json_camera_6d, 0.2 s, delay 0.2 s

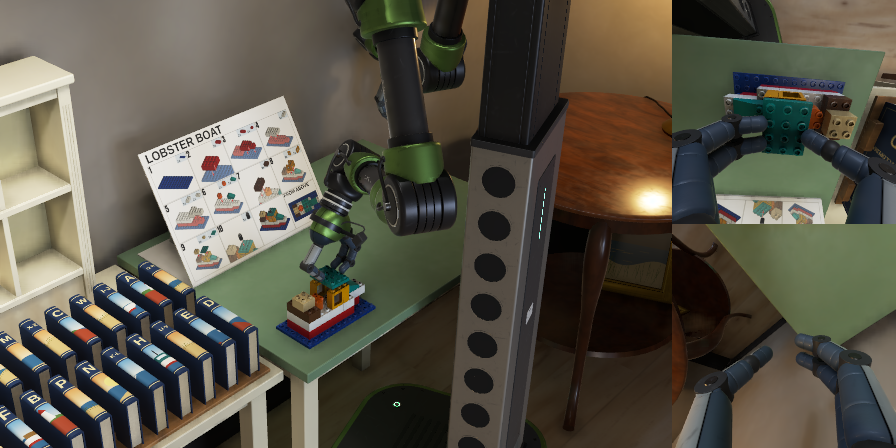R 158 -290 2665, -1 86 51, -98 10 -19, 24, tips 0 -21 145, 12 20 147, -12 20 147. L -13 102 2016, -1 86 51, -70 36 -62, 33, tips 0 26 130, 12 -24 130, -12 -24 131. Base. Camera 1967, 1 -86 -51
{"right": {"position": [0.158, -0.290, 2.665], "rotation": [0.214, 0.503, -0.837, -0.977, 0.105, -0.187], "gripper": 0.024, "thumb": [0.000, -0.021, 0.145], "index": [0.012, 0.020, 0.147], "middle": [-0.012, 0.020, 0.147]}, "left": {"position": [-0.013, 0.102, 2.016], "rotation": [0.713, 0.365, -0.599, -0.701, 0.358, -0.617], "gripper": 0.033, "thumb": [0.000, 0.026, 0.130], "index": [0.012, -0.024, 0.130], "middle": [-0.012, -0.024, 0.131]}, "base": [0.000, 0.000, 0.000]}

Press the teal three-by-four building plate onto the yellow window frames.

{"right": {"position": [0.158, -0.290, 2.665], "rotation": [0.214, 0.503, -0.837, -0.977, 0.105, -0.187], "gripper": 0.024, "thumb": [0.000, -0.021, 0.146], "index": [0.012, 0.020, 0.147], "middle": [-0.012, 0.020, 0.147]}, "left": {"position": [-0.013, 0.105, 2.023], "rotation": [0.719, 0.356, -0.597, -0.695, 0.377, -0.612], "gripper": 0.018, "thumb": [0.000, 0.019, 0.127], "index": [0.012, -0.020, 0.129], "middle": [-0.012, -0.019, 0.129]}, "base": [0.000, 0.000, 0.000]}
